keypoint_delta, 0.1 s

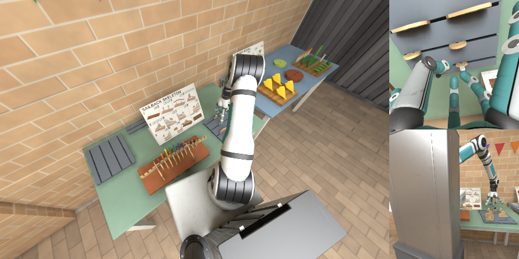R 207 799 698, 0 100 -1, -88 1 47, 23, tips 0 -19 146, 113 -37 129, 11 16 147, -11 16 147, -112 -36 130. Base. Camera 913, 0 83 56, 100 0 0

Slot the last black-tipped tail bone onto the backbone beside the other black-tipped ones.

R515521543488500497510499511t500500500i499500500m500500500r500500501l500500500 B500500500
